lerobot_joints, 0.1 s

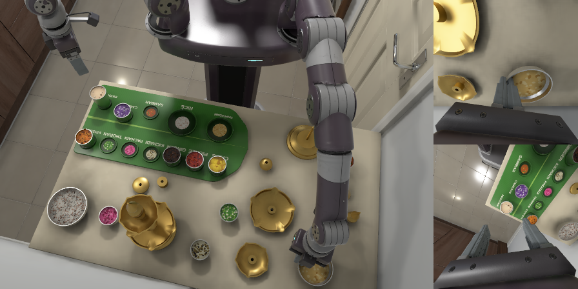R joints 60 -3 27 121 -1 35 0, 199 -428 248, 0 -1 -100, 86 51 -1, 70. L joints 7 80 3 43 8 44 -34, 659 235 41, 19 -8 -98, 37 93 0, 4. Torso joints 778. Base. Camera 754 23 1007, -40 -5 -92, -9 100 -1
{"right_j1.pos": 59.9, "right_j2.pos": -3.3, "right_j3.pos": 26.8, "right_j4.pos": 120.6, "right_j5.pos": -0.6, "right_j6.pos": 35.1, "right_j7.pos": 0.1, "right_grip.pos": 75, "left_j1.pos": 6.5, "left_j2.pos": 80.4, "left_j3.pos": 2.7, "left_j4.pos": 43.0, "left_j5.pos": 8.5, "left_j6.pos": 43.5, "left_j7.pos": -34.2, "left_grip.pos": 4, "t1.pos": 778.1, "forward.pos": 0.0, "left.pos": 0.0, "turn_left.pos": 0.0}

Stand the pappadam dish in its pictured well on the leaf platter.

{"right_j1.pos": 60.1, "right_j2.pos": -3.3, "right_j3.pos": 26.8, "right_j4.pos": 120.6, "right_j5.pos": -0.5, "right_j6.pos": 35.1, "right_j7.pos": -0.1, "right_grip.pos": 75, "left_j1.pos": 4.1, "left_j2.pos": 67.4, "left_j3.pos": 9.4, "left_j4.pos": 57.3, "left_j5.pos": 7.7, "left_j6.pos": 34.9, "left_j7.pos": -27.0, "left_grip.pos": 0, "t1.pos": 778.1, "forward.pos": 0.0, "left.pos": 0.0, "turn_left.pos": 0.0}
